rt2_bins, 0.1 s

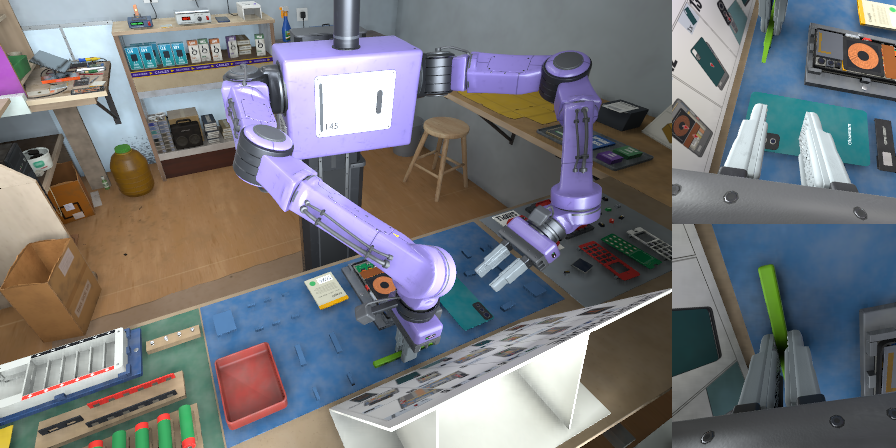R 623 -60 12, 0 0 -100, -99 -11 0, 10. L 564 136 88, 10 -76 -64, -99 -13 0, 31. Base. Camera 954 -294 618, -75 22 -62, 28 96 0

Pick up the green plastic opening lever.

0 128 128 132 128 128 128 255 128 128 128 128 128 128 171 128 128 128
